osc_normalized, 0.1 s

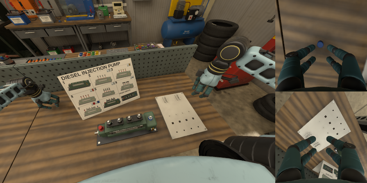R 344 -382 227, 0 0 -100, -79 61 0, 26, tips 19 -21 131, 19 21 131, -19 21 131, -19 -21 131. L 573 483 38, 7 1 -100, 12 -99 0, 29, tips 19 23 131, 19 -23 131, -19 -23 131, -19 23 131. Base. Head -13 52. Camera 127 -17 596, 60 -14 -78, -22 -98 0

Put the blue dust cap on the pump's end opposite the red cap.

[0.000, 0.000, 0.000, 0.000, 0.000, 0.000, 0.54, 0.000, 0.000, 0.000, 0.000, 0.000, 0.000, 0.000, 0.000, 0.000, 0.000, 0.000, 0.000, -0.003, 0.000, -0.029, 0.000, 0.000, 0.000, 0.51, 0.000, -0.016, 0.000, 0.000, 0.011, -0.002, 0.000, 0.011, -0.002, 0.000, -0.011, -0.002, 0.000, 0.000, 0.000, 0.000, 0.000]
